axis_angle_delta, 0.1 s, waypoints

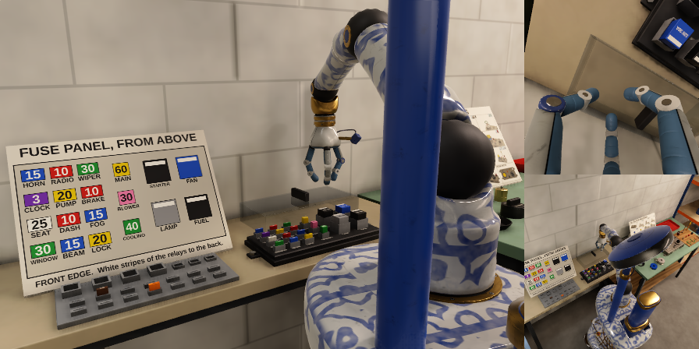R 636 -93 106, -1 -1 -100, -21 98 -1, 40, tips 0 -28 146, 25 14 146, -25 14 147. Base. Camera -384 394 376, 94 -27 -22, -29 -96 -3

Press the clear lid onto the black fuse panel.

position: -0.7 5.3 0.2; rotation: -0.10 -0.27 -0.96 0.8; thumb: 0.0 0.1 0.0; index: 0.0 0.0 0.0; middle: 0.0 0.0 0.0
base: 0.0 0.0 0.0
